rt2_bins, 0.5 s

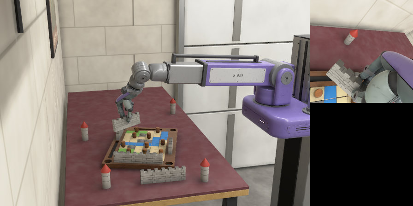R 704 -25 124, -10 9 -99, 55 -82 -13, 9, tips 16 35 122, 23 60 122, 7 58 123, -8 29 64, -17 31 56. Base. Camera 910 1408 672, -21 -92 -32, -97 23 -1

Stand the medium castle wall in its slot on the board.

0 63 65 120 136 137 36 255 128 128 128 128 128 128 128 128 128 128 128 128 128 128 128 128 128 128
